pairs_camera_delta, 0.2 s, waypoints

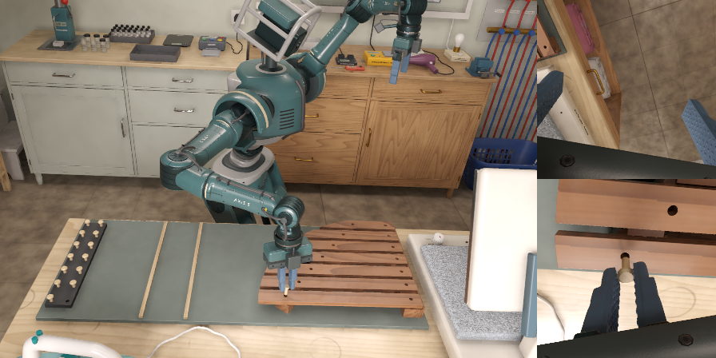R 46 263 1169, -1 90 43, 95 -13 30, 15. L 403 -325 1447, -5 84 55, 48 -46 75, 110. Base. Camera 952, 5 -83 -55

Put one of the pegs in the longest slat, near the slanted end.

R: position x=+0 y=+3 z=+2 grip=-15 | base forward=+0 left=+0 turn_left=+0.0
